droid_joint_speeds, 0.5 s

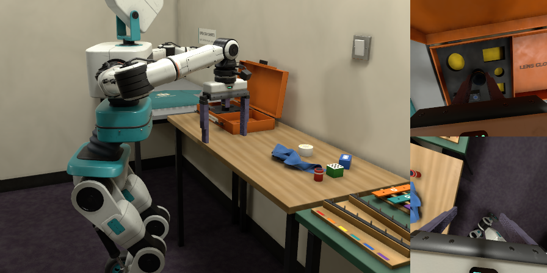R joints 114 71 -99 109 -78 101 -81, 400 -361 189, 0 0 -100, -87 -50 0, 128. L joints 89 71 -92 65 91 -87 15, 467 580 64, 0 0 -100, 37 -93 0, 39. Torso joints 297. Base. Camera 314 -1599 576, 2 95 -30, 100 -2 -1

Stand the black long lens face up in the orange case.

[0.00, 0.00, 0.00, 0.00, 0.00, 0.00, 0.00, 0.00, -0.02, 0.00, 0.00, 0.00, 0.00, 0.02, 0.00, 0.58, 0.000, 0.000, 0.000, 0.000]
